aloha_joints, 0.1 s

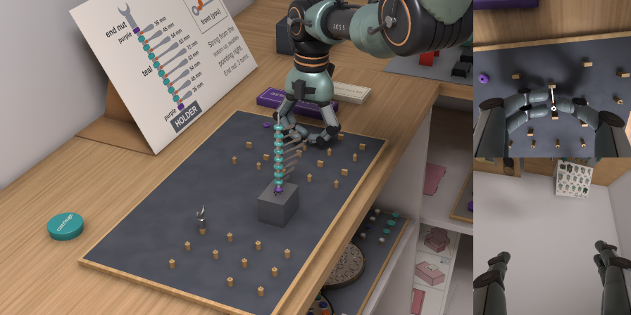R joints 102 139 133 -56 105 129, 103 -431 1647, 79 -46 -39, 52 85 5, 126, tips 0 -75 146, 12 74 147, -12 74 147. L joints 14 1 61 -2 -76 32, 478 260 843, 0 6 -100, -85 -53 -3, 10, tips 0 14 130, 12 -13 131, -12 -13 130. Torso joints 937. Base. Camera -568 797 1537, 80 -30 -53, -38 -92 -5
[0.252, 0.018, 1.072, -0.044, -1.325, 0.567, 0.08, 0.000, 0.014, 0.130, 0.012, -0.013, 0.131, -0.012, -0.013, 0.130, 1.789, 2.420, 2.323, -0.984, 1.834, 2.250, 1.00, 0.000, -0.075, 0.146, 0.012, 0.074, 0.147, -0.012, 0.074, 0.147, 0.937, 0.000, 0.000, 0.000]

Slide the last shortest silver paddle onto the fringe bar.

[0.258, 0.017, 1.049, -0.045, -1.306, 0.569, 0.08, 0.000, 0.014, 0.130, 0.012, -0.013, 0.131, -0.012, -0.013, 0.130, 1.789, 2.419, 2.322, -0.984, 1.835, 2.250, 1.00, 0.000, -0.075, 0.146, 0.012, 0.074, 0.147, -0.012, 0.074, 0.147, 0.937, 0.000, 0.000, 0.000]
